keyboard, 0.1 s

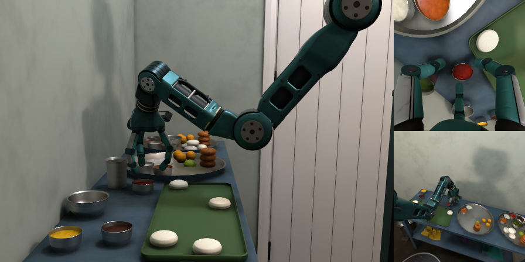R -131 253 1062, 0 100 0, 43 0 -90, 65, tips 0 -41 152, 35 20 153, -36 21 153. Base. Camera 323, 0 15 99, 100 -1 0

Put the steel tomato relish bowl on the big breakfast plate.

> a1 f3 s4 q1 x1
